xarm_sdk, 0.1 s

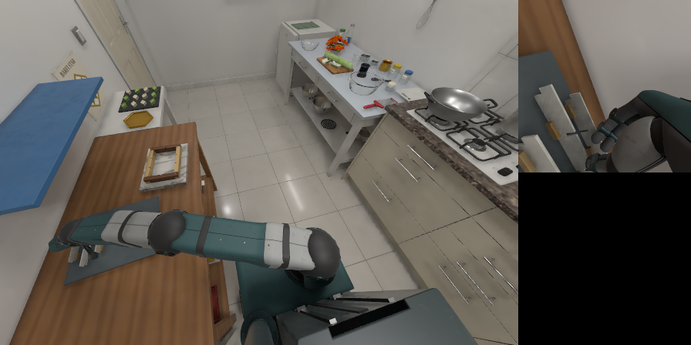R 358 777 60, 44 16 -88, -14 98 11, 13, tips 15 33 125, 23 61 126, 7 61 125. Base. Camera 11 155 753, 56 -15 -81, -25 -97 0
arm.set_servo_cartesian([357.6, 777.5, 59.6, 172.9, 27.3, -175.1])
arm.set_gripper_position(112)
arm.move_thumb(15.1, 32.9, 124.8)
arm.move_index(23.5, 60.6, 125.7)
arm.move_middle(6.7, 60.5, 125.2)
base.move(0.0, 0.0, 0.0)

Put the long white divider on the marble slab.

arm.set_servo_cartesian([357.3, 776.8, 45.3, 172.9, 27.3, -175.1])
arm.set_gripper_position(113)
arm.move_index(23.5, 60.5, 125.7)
arm.move_middle(6.7, 60.4, 125.2)
base.move(0.1, 0.0, 0.0)
